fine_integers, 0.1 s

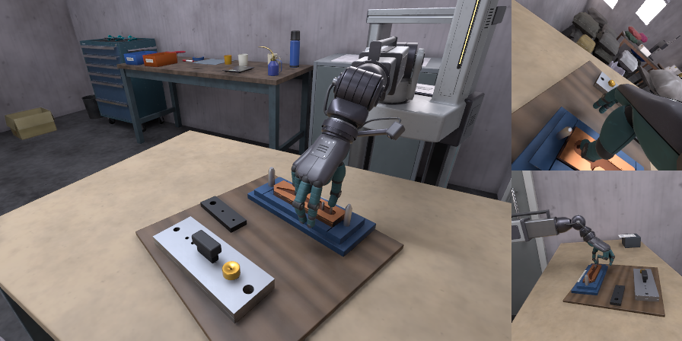R 708 218 76, -1 0 -100, 100 1 -1, 62, tips 15 10 121, 24 86 123, 6 86 123, -8 31 78, -18 32 70. Base. Camera 1094 479 407, -58 -66 -48, -74 67 -3
70811,21767,7574,-22044,-22221,104,6174,1520,962,12148,2408,8636,12314,618,8637,12309,-823,3121,7816,-1846,3208,7040,0,0,0

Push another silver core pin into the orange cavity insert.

70843,21709,7017,-22116,-22284,-13,6379,1522,770,12237,2399,8727,12312,613,8744,12310,-827,3107,7798,-1742,3268,7048,8,1,0
